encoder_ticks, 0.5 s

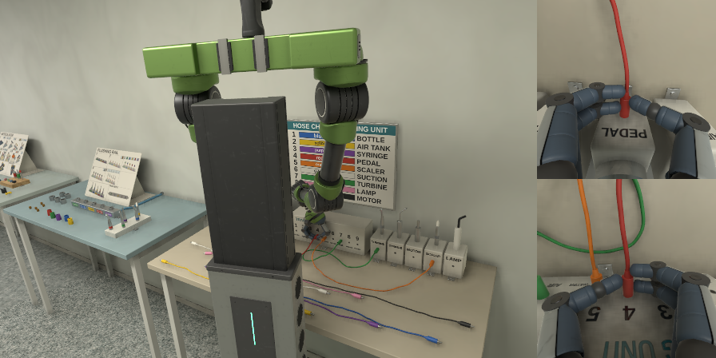R joints -31 18 62 -29 -106 -50, 484 -41 43, 0 1 -100, 19 98 1, 9, tips 0 -13 128, 12 12 130, -12 14 131. L joints 5 16 65 -40 -69 -100, 580 327 47, 1 0 -100, 28 96 1, 6, tips 0 12 127, 12 -10 130, -12 -13 130. Torso joints 828. Base. Camera -968 -374 866, 89 32 -33, 32 -95 -8
1700,2251,2758,1713,839,1476,9,0,-13,128,12,12,130,-12,14,131,2100,2234,2787,1593,1261,910,6,0,12,127,12,-10,130,-12,-13,130,828,0,0,2048

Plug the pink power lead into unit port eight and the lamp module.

1704,2147,2947,1785,774,1525,23,0,-21,129,12,18,131,-12,19,130,2151,2166,2913,1591,1151,949,22,0,20,130,12,-19,130,-12,-18,130,828,0,0,2048
